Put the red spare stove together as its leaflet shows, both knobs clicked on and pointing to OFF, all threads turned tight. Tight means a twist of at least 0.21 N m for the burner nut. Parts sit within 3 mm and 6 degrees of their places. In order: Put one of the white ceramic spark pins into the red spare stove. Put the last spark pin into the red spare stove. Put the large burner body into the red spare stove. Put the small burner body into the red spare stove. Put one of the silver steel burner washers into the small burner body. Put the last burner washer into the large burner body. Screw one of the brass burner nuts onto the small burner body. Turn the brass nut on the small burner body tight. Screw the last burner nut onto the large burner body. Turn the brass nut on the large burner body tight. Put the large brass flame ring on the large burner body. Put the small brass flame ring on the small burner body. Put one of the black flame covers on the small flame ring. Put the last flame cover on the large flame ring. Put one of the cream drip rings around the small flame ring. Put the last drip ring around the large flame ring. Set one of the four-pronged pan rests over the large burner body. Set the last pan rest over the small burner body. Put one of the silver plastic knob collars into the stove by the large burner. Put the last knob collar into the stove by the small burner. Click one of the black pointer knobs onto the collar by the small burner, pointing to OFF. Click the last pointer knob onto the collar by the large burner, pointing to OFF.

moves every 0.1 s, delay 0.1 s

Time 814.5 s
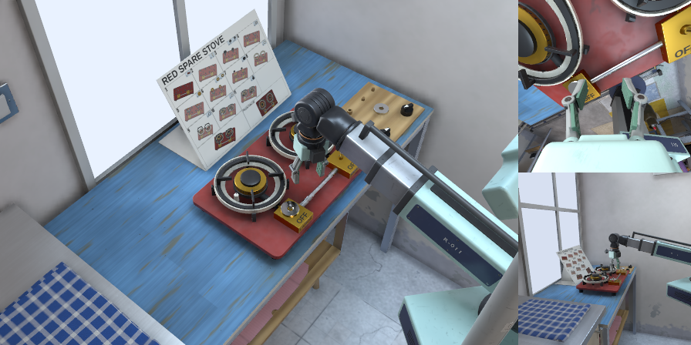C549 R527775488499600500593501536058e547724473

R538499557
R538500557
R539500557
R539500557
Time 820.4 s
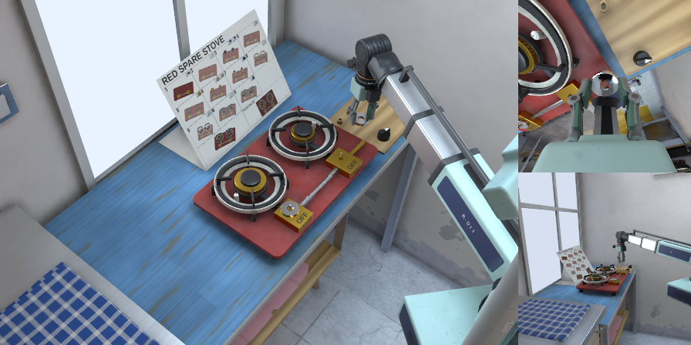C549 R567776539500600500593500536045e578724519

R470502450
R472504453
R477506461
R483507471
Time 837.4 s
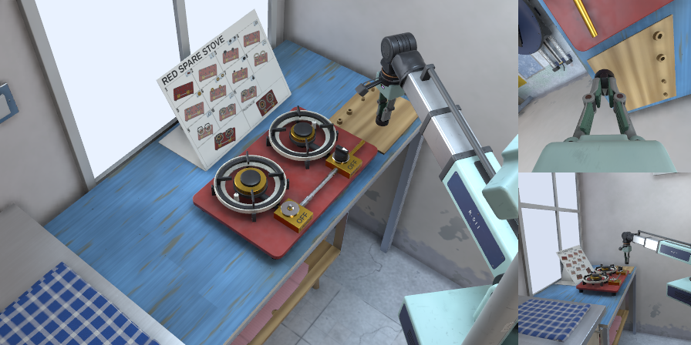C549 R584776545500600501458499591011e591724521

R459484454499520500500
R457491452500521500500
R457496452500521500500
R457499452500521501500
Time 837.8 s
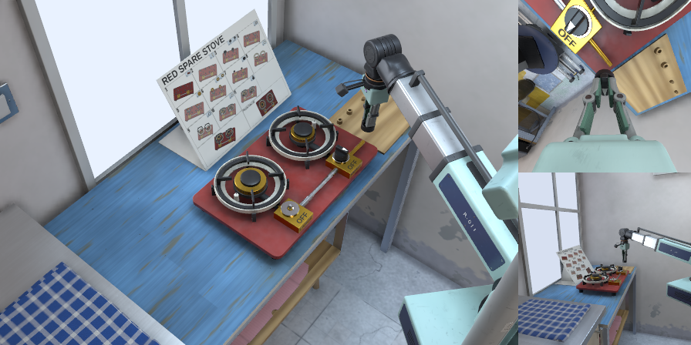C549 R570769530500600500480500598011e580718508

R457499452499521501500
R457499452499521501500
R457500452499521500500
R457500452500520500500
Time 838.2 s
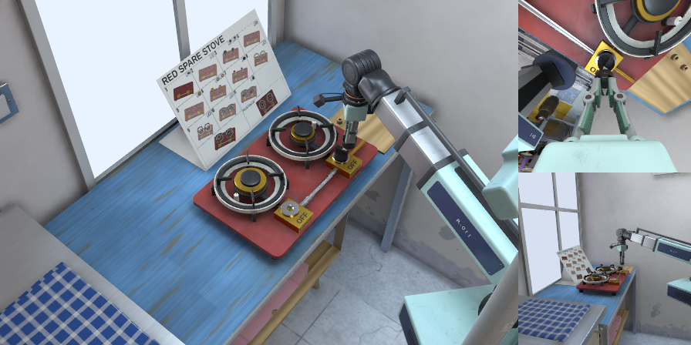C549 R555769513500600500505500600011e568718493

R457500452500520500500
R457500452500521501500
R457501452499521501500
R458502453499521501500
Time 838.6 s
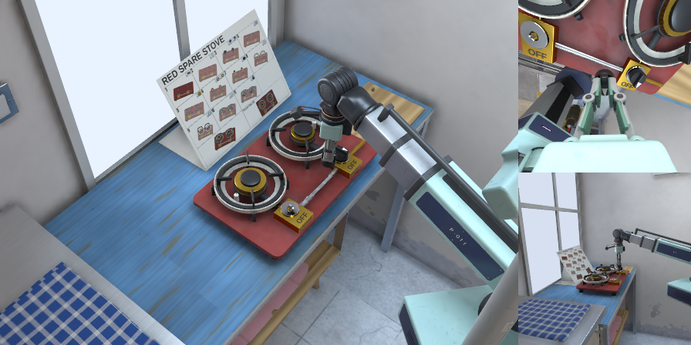C549 R540769497501600501529499596011e555719479

R458503454499520500500
R460505456500519500500
R462508458500518501500
R470511466500514501500
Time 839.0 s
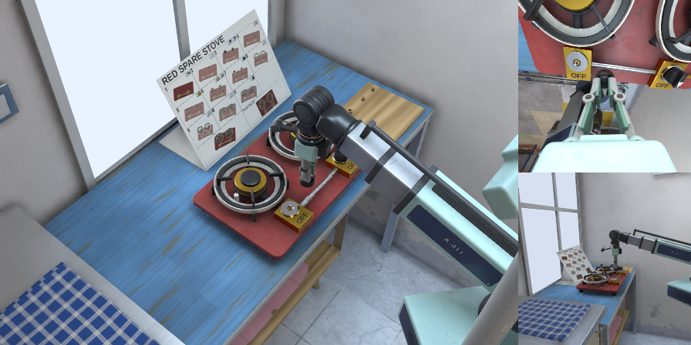C549 R525770481501600500551499586011e543719465

R478512476499510501500
R488509487499506500500
hold
hold
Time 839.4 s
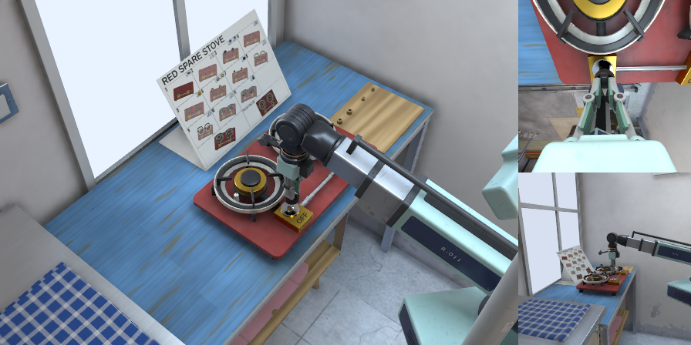C549 R516773472500600500563500578011e536722458

hold
R500508500
R500515500
R500516500
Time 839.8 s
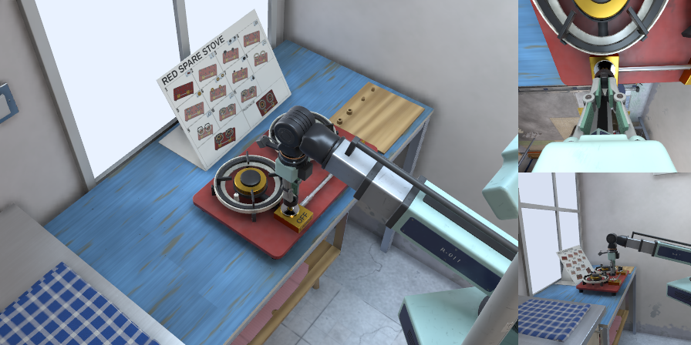C549 R516774471500600500563500577011e536723457

R500513500
R500511500
R500511501
hold
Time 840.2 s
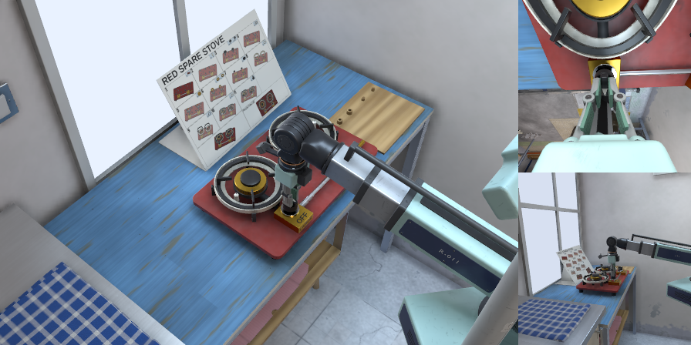C549 R516780471500600500563500577011e536728457

hold
R500501500
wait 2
R500503500
R500506500
R500508500
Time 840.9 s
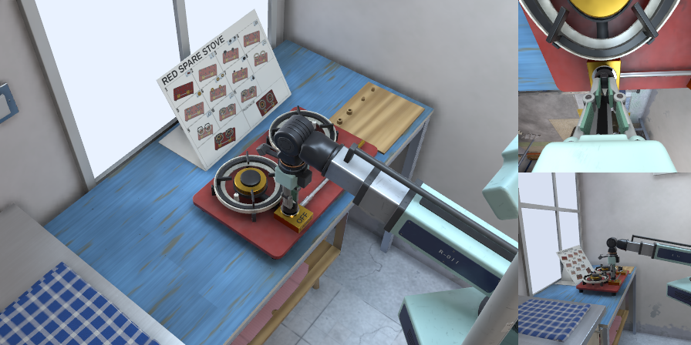C549 R516781471500600500563500577011e536729457

R500510500500500500500
hold
hold
R500506500
R500503500
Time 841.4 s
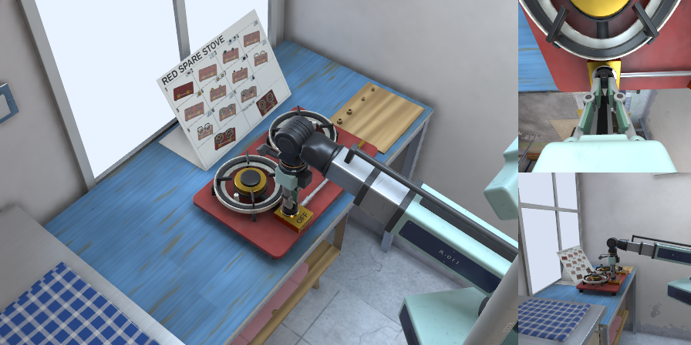C549 R516781471500600500563500577011e536729457

R500501500
R500498500
hold
hold
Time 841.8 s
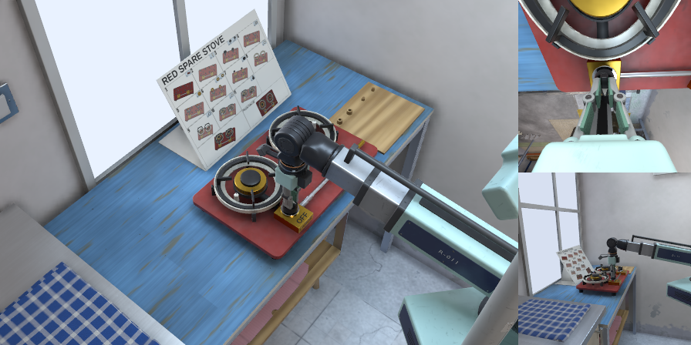C549 R516781471500600500563500577011e536729457

hold
R500498500500500500515
hold
hold
hold
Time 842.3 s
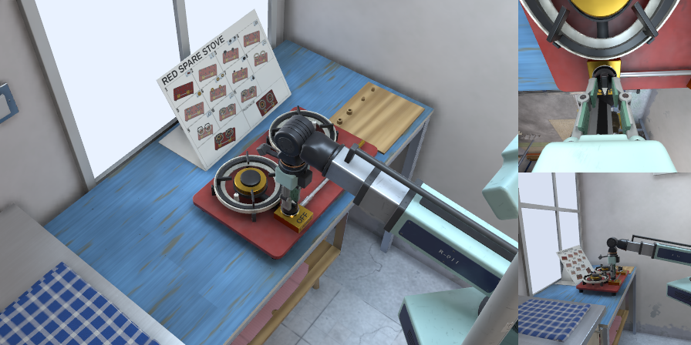C549 R516781471500600500563500577026e536729457

hold
hold
R500489500
R500476500500500500525
R500461500
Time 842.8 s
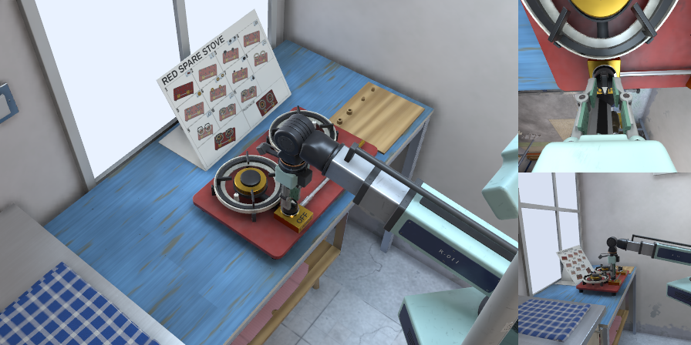C549 R516779471500600500563500577026e536728457

R500451500500500500540
R500443500500500500540
R500440500500500500540
R500447500500500500531
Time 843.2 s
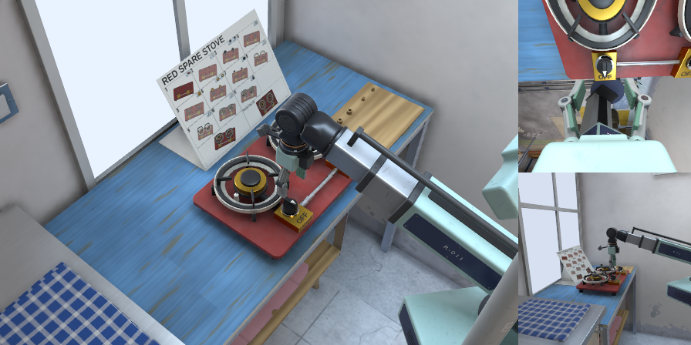C549 R516762471500600500563500577073e536715457

R500459500
R500476500
R500489500
hold
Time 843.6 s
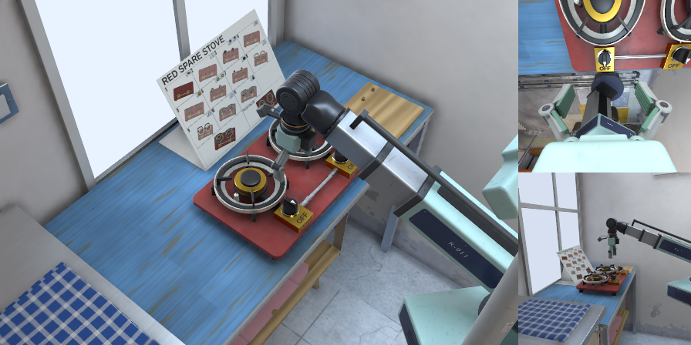C549 R516749471500600501563500577096e535702458

hold
hold
hold
hold
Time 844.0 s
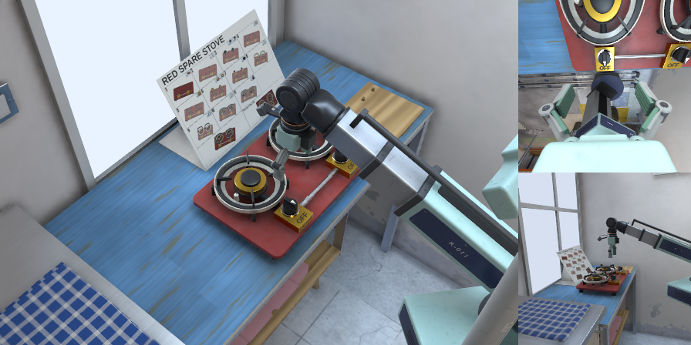C549 R516748471500600500563500577096e535701458

hold
hold
hold
hold
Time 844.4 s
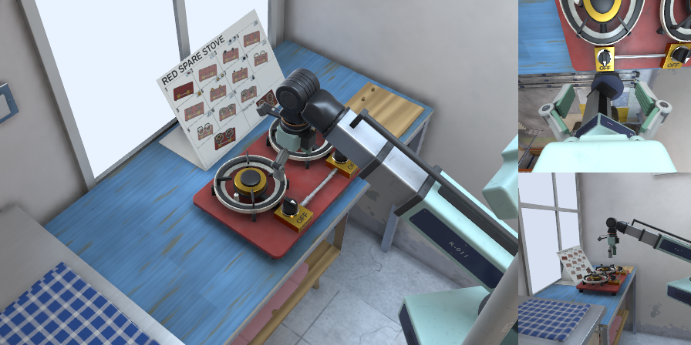C549 R516748471500600500563500577096e535701458

done
